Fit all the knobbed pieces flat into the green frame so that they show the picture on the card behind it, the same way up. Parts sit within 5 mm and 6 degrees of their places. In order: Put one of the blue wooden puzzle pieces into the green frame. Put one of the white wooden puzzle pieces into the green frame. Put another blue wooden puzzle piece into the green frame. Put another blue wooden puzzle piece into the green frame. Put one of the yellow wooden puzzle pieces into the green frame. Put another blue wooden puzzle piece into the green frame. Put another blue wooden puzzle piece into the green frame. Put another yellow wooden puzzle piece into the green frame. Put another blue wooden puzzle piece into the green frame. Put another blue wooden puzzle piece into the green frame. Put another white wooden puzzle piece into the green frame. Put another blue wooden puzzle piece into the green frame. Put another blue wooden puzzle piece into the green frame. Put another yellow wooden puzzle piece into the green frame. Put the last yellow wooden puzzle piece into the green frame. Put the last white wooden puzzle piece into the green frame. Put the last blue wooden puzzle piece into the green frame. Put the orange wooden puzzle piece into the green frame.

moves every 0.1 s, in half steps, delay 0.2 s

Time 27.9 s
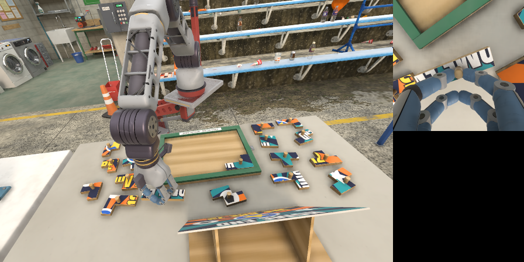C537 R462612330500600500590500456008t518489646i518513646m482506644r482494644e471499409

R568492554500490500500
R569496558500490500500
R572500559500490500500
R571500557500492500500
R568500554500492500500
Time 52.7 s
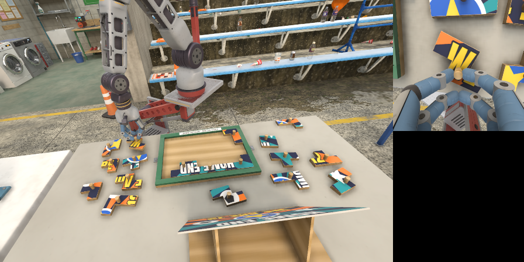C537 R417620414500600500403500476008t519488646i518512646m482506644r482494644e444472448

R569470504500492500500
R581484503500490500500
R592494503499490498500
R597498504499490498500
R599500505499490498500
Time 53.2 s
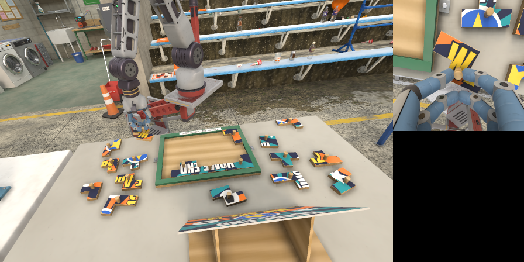C537 R431608414500600500404500471008t519488646i518512646m482506644r482494644e456465455

R599500505499490498500
R597500505499490498500
R599500505499490498500
R599500505499488498500
R598500503499488498500
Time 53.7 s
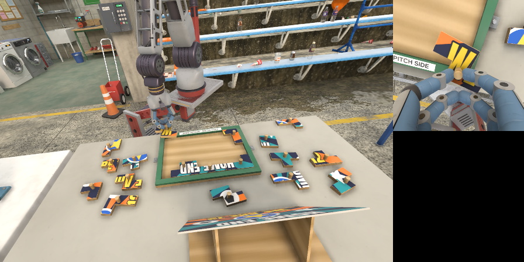C537 R456608415500600499407500462008t519488646i518512646m482506644r482494644e469462457

R598498503497490499500
R599498505497490499500
R599500505499490498500
R597500504499490498500
R592500503498490496500
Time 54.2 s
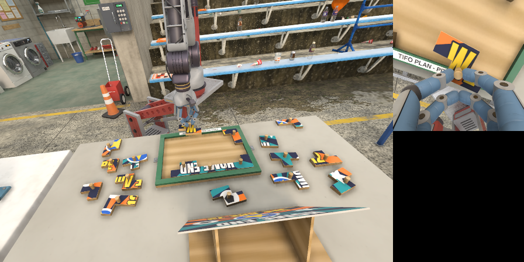C537 R481608416500600498412499453008t519488646i518512646m482506644r482494644e481460458

R585500502498490496500
R570506502501492497500
R555510501499494498500
R537518500499496498500
R524524501
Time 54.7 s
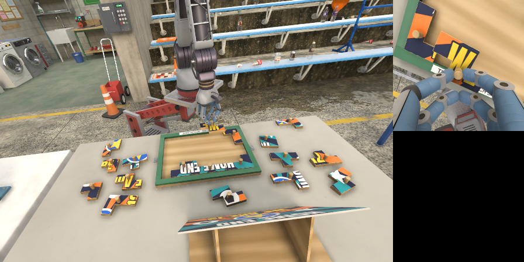C537 R502608416502600497416500446008t519488646i518512646m482506644r482494644e492461458

R511530500
R503530501
R500522500
hold
hold
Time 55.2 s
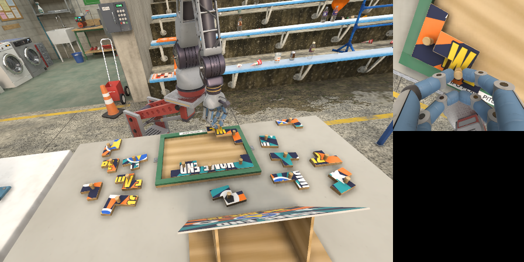C537 R510615417502600497417500444008t519488646i518512646m482506644r482494644e497464451

hold
R502506499
R506514500
R506520500501502502500
R502520499
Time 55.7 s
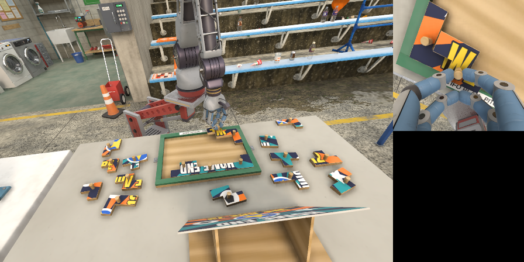C537 R510616417503600497417501444008t519488646i518512646m482506644r482494644e498465450

R499518498500500500500
R500514500
R504508505
R507504508
hold
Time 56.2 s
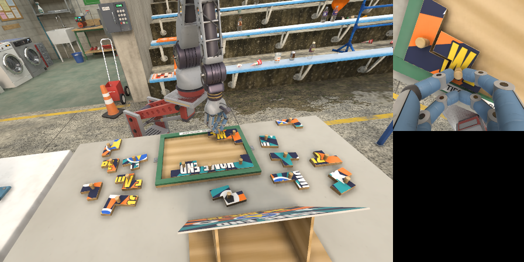C537 R510620417502600497417500445008t519488646i518512646m482506644r482494644e500468445

R503500503
R501500502
hold
Rt500508497i500489496m500493497r500507497
Rt500503499i500496499m500498499r500502499
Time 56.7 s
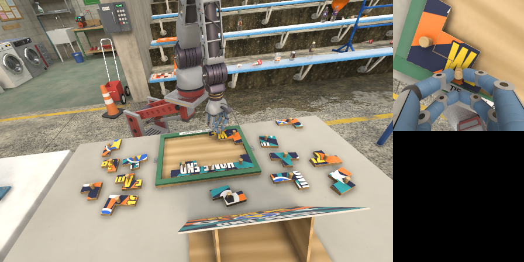C537 R512621418502600497417500445008t519488646i518512646m482506644r482494644e501468445

R500502500t500499500i500501500m500501500r500499500
hold
Rt500499500m500501500r500499500
R500496500t500499500i500500499
R500490500t500497500i500502500m500503500r500497500
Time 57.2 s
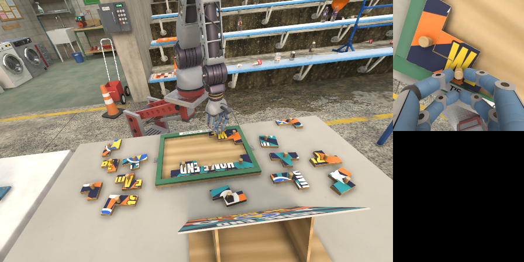C537 R512622418502600497417500445012t519487646i518514646m482507644r482493644e501468445

R505472496t500493500i500507500m500509501r500491501
R511456491500502500500t500490500i500511500m500514502r500486502
R528458480500504500500i500508500m500513502r500487502
R545474468500508500500m500509501r500491501
R563490454503510501500m500505501r500495501
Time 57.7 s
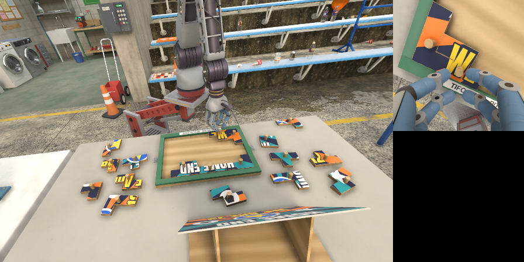C537 R512618417502600497417500445021t519481646i518519646m482513645r482487645e499465450

R577498445503512501500
R586502436500514500500
R590500435500514500500
R592500434500514500500
R594502433502514499500
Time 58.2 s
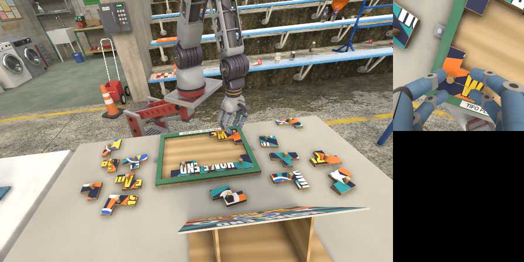C537 R529613405501600498412500453033t519475646i518525646m482524647r482476647e507468448

R593502432500514500500
R593500432500514500500
R592500434500514500500
R591500432499514498500
R593502432499514498500
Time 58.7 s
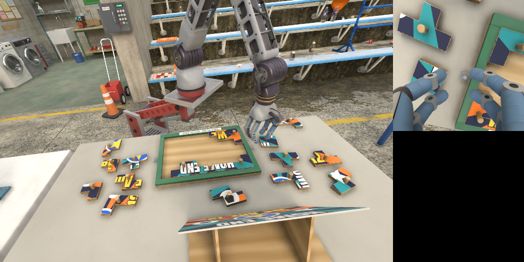C537 R550613389500600498407499464033t519475646i518525646m482524647r482476647e519478439

R593500432502514499500
R593502432502514499500
R591500432500514500500
R591500432500514500500
R592500434500514500500
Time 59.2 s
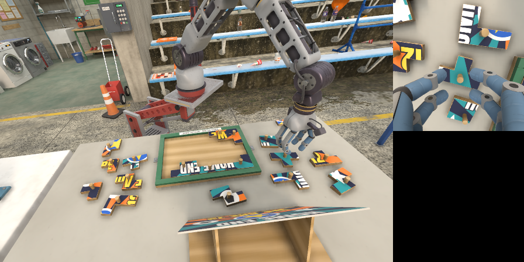C537 R576613370500600500403500477033t519475646i518525646m482524647r482476647e531493430

R588502436499512498500
R582502441499512498500
R568508449499512498500
R553514461499508498500
R534522473499504498500
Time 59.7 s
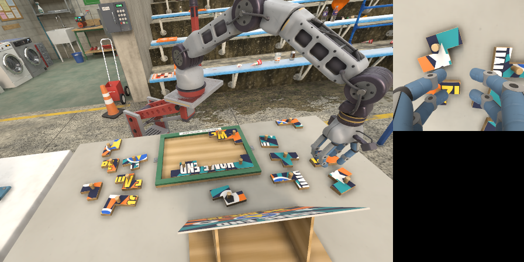C537 R596613355500600500401500487033t519475646i518525646m482524647r482476647e543516421

R522526485
R510518492
R503506497
hold
hold
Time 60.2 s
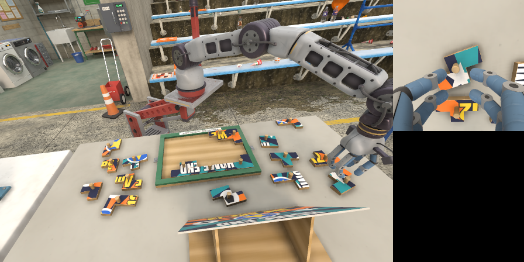C537 R607618347500600500400500493033t519475646i518525646m482524647r482476647e548533417

R505514502t500501500i500499500m500498500r500502500
R508528503500502500500t500504501i500496501m500495500r500505500
R508530503t500508501i500492501m500491500r500509500
R503518501t500510500i500490500m500489500r500511500
R500510500t500506500i500494500m500495500r500505500
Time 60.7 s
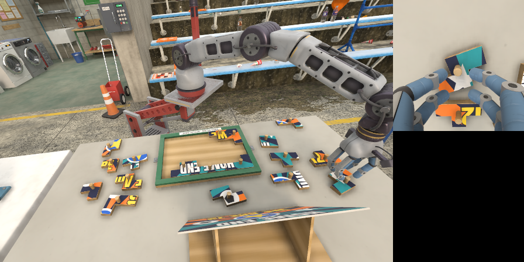C537 R608622348500600500400500494029t519478647i518523647m482521647r482479647e549534417

Rt500506500i500494500m500495500r500505500
Rt500502499i500498499m500497499r500503499
R500500500t500506498i500492497m500491497r500509497
Rt500509496i500486494m500487494r500513494
Rt500511495i500483493m500485493r500515493
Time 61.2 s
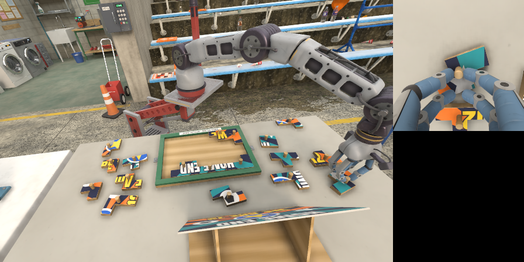C537 R608623348500600500400500494012t519487647i518515647m482513647r482487647e549536417

Ri500484493m500490495r500510495
R500498500t500511496m500490496r500510496
R500488500
R498472501
R494452502500498500500
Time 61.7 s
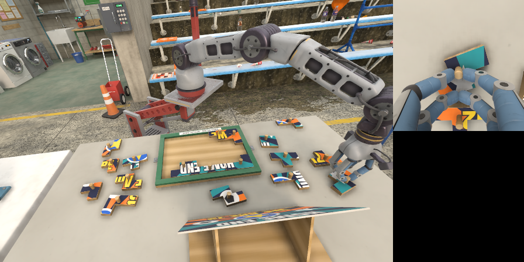C537 R608623348500600500400500494008t519488646i518513646m482506644r482494644e549536417

R490440506500496500500t500510495i500485494m500491496r500509496
R476442514500488500500t500509496i500487495m500492497r500508497
R458454524501480502500t500508496m500493497r500507497
R438470532501472502500i500488495
R426482541501466502500t500508497m500494497r500506497
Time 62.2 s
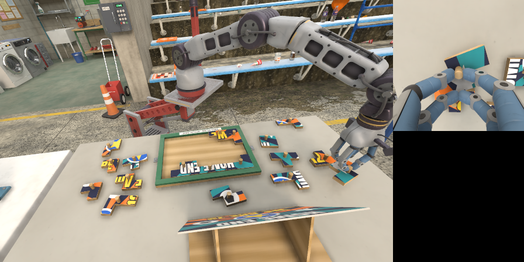C537 R604611350500600500401500488009t519489646i518513646m482506644r482494644e547525419

R418492547502462499500i500487495m500493497r500507497
R414496548502462499500
R409498548503462501500
R410498550501462502500
R411500547501462502500i500489495m500494497r500506497
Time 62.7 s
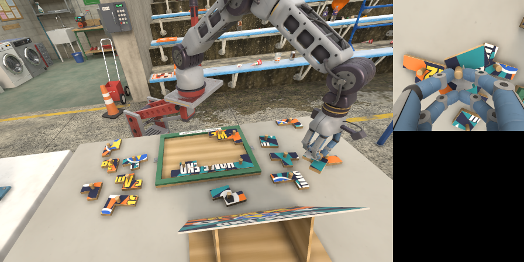C537 R584608361500600501409500458009t519488647i518513646m482506644r482494644e536502425

R411500547501462502500t500508497i500489496
R413500546503462501500t500507497m500495498r500505498
R413498546503462501500i500490496
R413498546501462502500
R413498546501462502500
